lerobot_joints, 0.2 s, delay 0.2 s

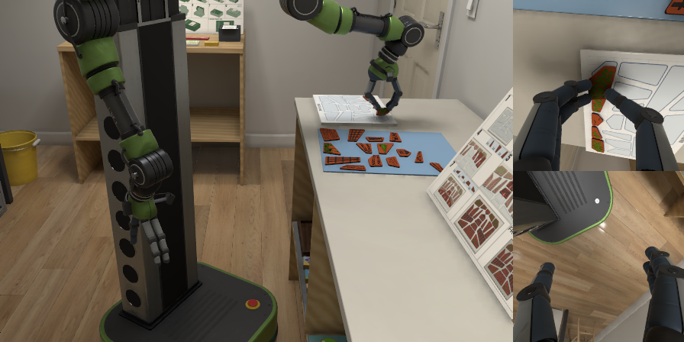R joints 2 -26 58 8 -63 13, 57 -218 650, 12 -9 -99, 94 -32 14, 126, tips 0 -75 146, 12 74 147, -12 74 147. L joints 43 16 65 -11 -111 -16, 384 534 873, 9 10 -99, -88 -45 -13, 18, tips 0 18 144, 12 -18 146, -12 -17 146. Torso joints 804. Base. Camera 804 -941 1347, -46 77 -43, 85 52 1
{"right_j1.pos": 1.6, "right_j2.pos": -26.0, "right_j3.pos": 57.6, "right_j4.pos": 7.8, "right_j5.pos": -63.2, "right_j6.pos": 12.7, "right_grip.pos": 100, "right_thumb_x.pos": 0.0, "right_thumb_y.pos": -74.9, "right_thumb_z.pos": 145.6, "right_index_x.pos": 11.5, "right_index_y.pos": 73.7, "right_index_z.pos": 146.7, "right_middle_x.pos": -11.5, "right_middle_y.pos": 73.7, "right_middle_z.pos": 146.7, "left_j1.pos": 43.1, "left_j2.pos": 16.1, "left_j3.pos": 64.7, "left_j4.pos": -11.2, "left_j5.pos": -111.4, "left_j6.pos": -16.0, "left_grip.pos": 14, "left_thumb_x.pos": 0.0, "left_thumb_y.pos": 17.6, "left_thumb_z.pos": 144.4, "left_index_x.pos": 11.5, "left_index_y.pos": -17.9, "left_index_z.pos": 145.9, "left_middle_x.pos": -11.5, "left_middle_y.pos": -17.0, "left_middle_z.pos": 145.7, "t1.pos": 803.7, "forward.pos": 0.0, "left.pos": 0.0, "turn_left.pos": 0.0}

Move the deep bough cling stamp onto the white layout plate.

{"right_j1.pos": 1.4, "right_j2.pos": -26.0, "right_j3.pos": 57.6, "right_j4.pos": 7.9, "right_j5.pos": -63.2, "right_j6.pos": 12.8, "right_grip.pos": 100, "right_thumb_x.pos": 0.0, "right_thumb_y.pos": -74.8, "right_thumb_z.pos": 145.6, "right_index_x.pos": 11.5, "right_index_y.pos": 73.6, "right_index_z.pos": 146.8, "right_middle_x.pos": -11.5, "right_middle_y.pos": 73.6, "right_middle_z.pos": 146.8, "left_j1.pos": 43.4, "left_j2.pos": 24.5, "left_j3.pos": 47.7, "left_j4.pos": -9.9, "left_j5.pos": -110.5, "left_j6.pos": -15.1, "left_grip.pos": 3, "left_thumb_x.pos": 0.0, "left_thumb_y.pos": 12.6, "left_thumb_z.pos": 142.4, "left_index_x.pos": 11.5, "left_index_y.pos": -13.9, "left_index_z.pos": 144.9, "left_middle_x.pos": -11.5, "left_middle_y.pos": -13.0, "left_middle_z.pos": 144.7, "t1.pos": 803.6, "forward.pos": 0.0, "left.pos": 0.0, "turn_left.pos": 0.0}
